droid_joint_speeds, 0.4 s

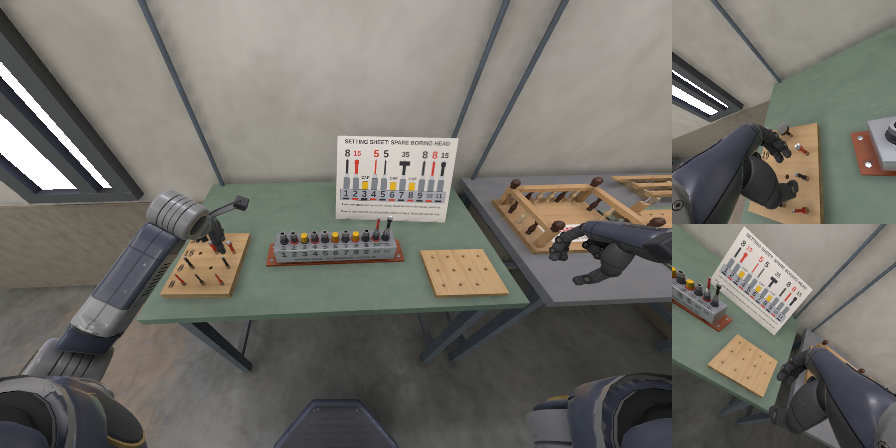R joints 101 71 -51 111 83 -95 1, 348 -443 258, 0 1 -100, 100 0 0, 36, tips 15 21 125, 24 72 126, 7 72 125, -10 40 66, -21 40 59. L joints 59 56 -67 109 27 -99 54, 499 312 143, 0 0 -100, -86 -51 0, 32, tips 15 -23 124, 24 -70 126, 6 -71 125, -10 -40 66, -21 -39 59. Torso joints 613. Base. Head 0 46. Camera 113 -1 616, 70 0 -72, 0 -100 0

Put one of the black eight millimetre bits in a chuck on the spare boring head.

[0.00, 0.00, 0.00, 0.00, 0.00, 0.00, 0.00, 0.63, 0.000, 0.000, 0.000, 0.000, 0.000, 0.000, 0.000, 0.000, 0.000, 0.000, 0.000, 0.000, 0.000, 0.000, 0.000, 0.23, -0.19, -0.17, -0.05, -0.13, 0.25, -0.11, 0.66, 0.000, 0.000, 0.000, 0.000, 0.000, 0.000, 0.000, 0.000, 0.000, 0.000, 0.000, 0.000, 0.000, 0.000, 0.000, 0.001, 0.000, 0.000, 0.000, 0.00, 0.00]
